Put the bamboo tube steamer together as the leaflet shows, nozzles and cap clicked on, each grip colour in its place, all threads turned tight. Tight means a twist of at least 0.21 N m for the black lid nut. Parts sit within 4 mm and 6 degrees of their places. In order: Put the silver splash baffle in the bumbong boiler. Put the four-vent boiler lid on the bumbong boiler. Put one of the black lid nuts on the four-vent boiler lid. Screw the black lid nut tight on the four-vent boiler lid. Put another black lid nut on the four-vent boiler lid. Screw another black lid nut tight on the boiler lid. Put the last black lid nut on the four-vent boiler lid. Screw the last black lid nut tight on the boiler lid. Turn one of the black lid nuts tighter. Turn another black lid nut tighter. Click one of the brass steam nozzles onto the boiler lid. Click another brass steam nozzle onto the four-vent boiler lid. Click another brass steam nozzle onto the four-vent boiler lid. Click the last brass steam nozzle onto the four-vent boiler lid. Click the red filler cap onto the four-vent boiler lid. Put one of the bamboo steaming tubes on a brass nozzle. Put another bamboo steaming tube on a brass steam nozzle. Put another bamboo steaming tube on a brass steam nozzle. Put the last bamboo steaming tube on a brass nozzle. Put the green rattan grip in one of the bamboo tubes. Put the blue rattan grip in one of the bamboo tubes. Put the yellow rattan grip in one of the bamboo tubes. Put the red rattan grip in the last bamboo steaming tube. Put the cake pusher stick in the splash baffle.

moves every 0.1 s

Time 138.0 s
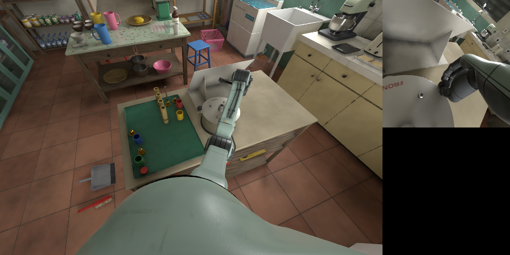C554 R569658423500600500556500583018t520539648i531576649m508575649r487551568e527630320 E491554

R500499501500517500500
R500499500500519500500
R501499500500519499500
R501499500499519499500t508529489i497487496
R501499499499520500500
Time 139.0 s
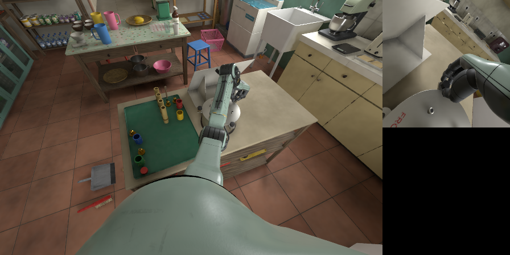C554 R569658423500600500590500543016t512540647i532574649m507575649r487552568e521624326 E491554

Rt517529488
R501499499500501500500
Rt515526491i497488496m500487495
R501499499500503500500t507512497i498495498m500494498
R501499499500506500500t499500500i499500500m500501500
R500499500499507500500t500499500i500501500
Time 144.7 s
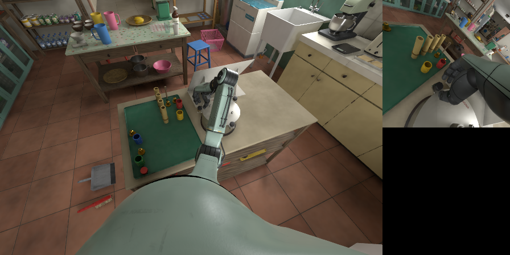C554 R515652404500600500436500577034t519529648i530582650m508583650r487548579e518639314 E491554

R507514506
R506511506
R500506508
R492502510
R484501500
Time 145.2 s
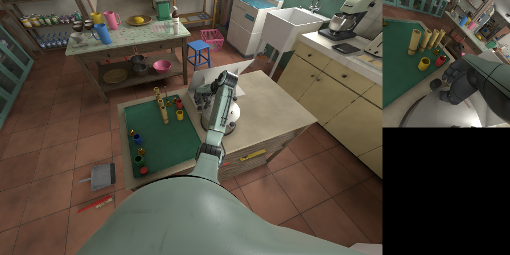C554 R516657408500600499436500577034t519529648i530582650m508583650r487548579e518638315 E491554

R478500487
R476499480
R477500478t507504501
R491500475t509508500
R510501475t503504500
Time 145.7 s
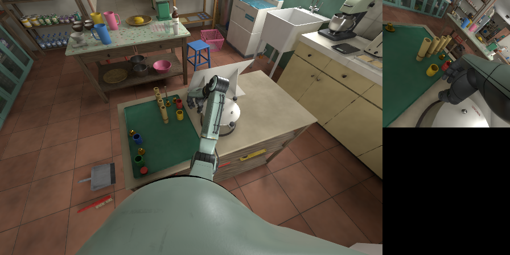C554 R507657399500600500436500577035t520529649i530582650m508583650r487548579e513646308 E491554

R520501490t500501500
R520500506
R520500514
R522501516m498492499
R523500515m498490498
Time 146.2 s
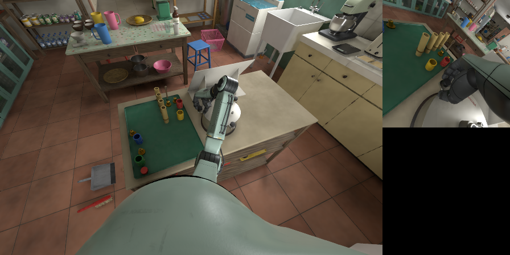C554 R516657400499600500435500576037t520530649i532587651m508586651r487548579e518643309 E491554

R520500514m499493498
R503500517i498491498m500499499
R485500519i499492498m501502500
R475500506i500498500
R474499489501500499500i501501501
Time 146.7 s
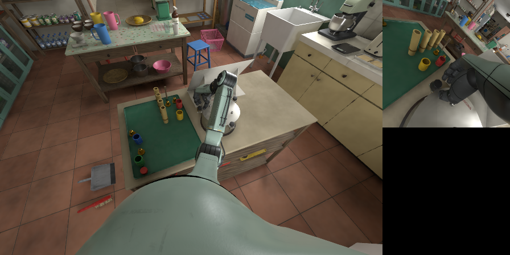C554 R514657407500600499436500577032t520530649i530581649m508582649r487548579e517639314 E491554

R476499480
R478500478i500501500
R491500477t506507499
R509501478t502502499
R519501491t500500499
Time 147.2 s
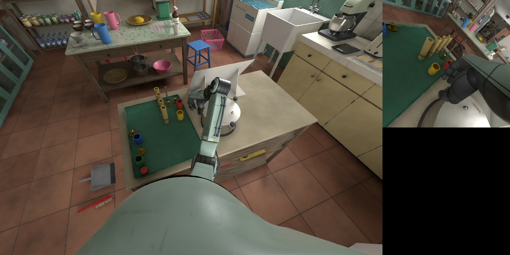C554 R509657396501600501436500577033t520531649i531582650m508582649r487548579e514647306 E491554

R520500506t499499500
R519500514
R521501516m498493499
R522500515m498491498
R520499515
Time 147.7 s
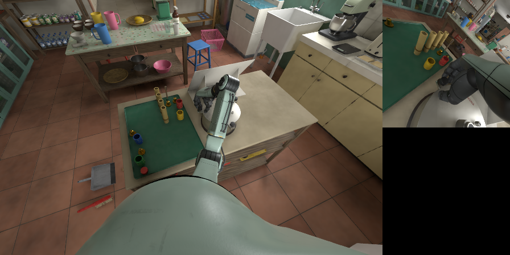C554 R518657402500600500435500576037t519529649i532589651m508582650r487548579e519642311 E491554

R504500517i498492499m500499500
R485500518i499494499m501502501
R475500505i500499499
R475499489i500501500
R477499481
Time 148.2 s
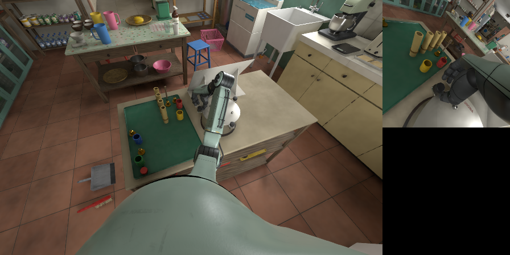C554 R512657406500600500436500577037t514526649i530582650m508583650r487548579e516641312 E491554

R478500478t506504500
R491501477t507507500
R509501477t502503500
R519500491
R520500506t499499500
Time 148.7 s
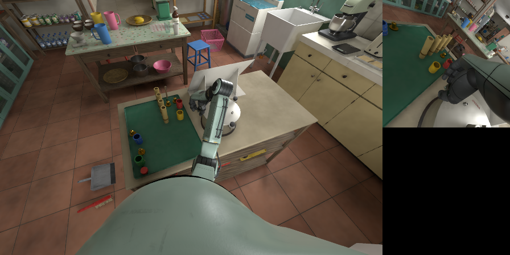C554 R510657396500600501436499577034t520530649i530583650m509584651r487548579e514647306 E491554

R519500515
R521501516m498493498
R523500515m498491497
R520500513i500496499m499494498
R505500509i499492499m500499500
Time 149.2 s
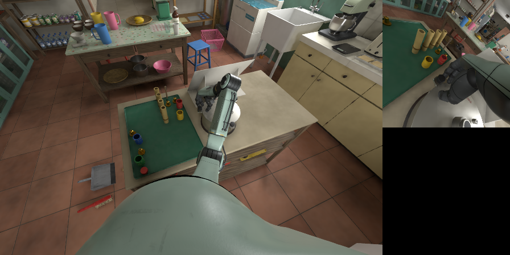C554 R520657403500600500436500577035t520529649i531587651m508581649r487548579e520641312 E491554

R488500505i500493499m500502501
R482500499i500495499
R485500494i500499500
R492499493i500502500
R496500494
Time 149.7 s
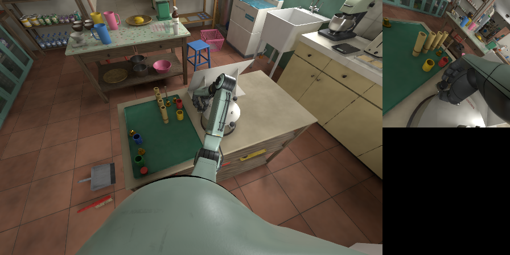C554 R514657403500600500436500577033t520529649i531581650m508582650r487548579e516642311 E491554

hold
hold
hold
hold
hold
R500499500t500504500i500498500m500497500
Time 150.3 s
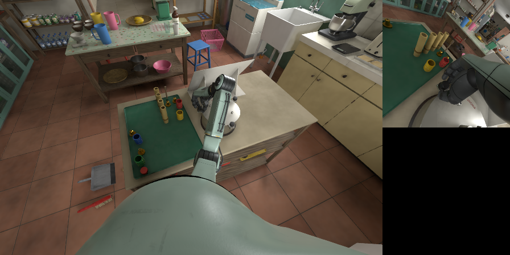C554 R513657402500600500436500577034t520529649i531582650m508582650r487548579e516643310 E491554

Rt500506500i500496500m500495500
hold
Rt500505500i500496500m501495500
Rt500504500i500496500m501495500
Rt499500500i500496500m500495500
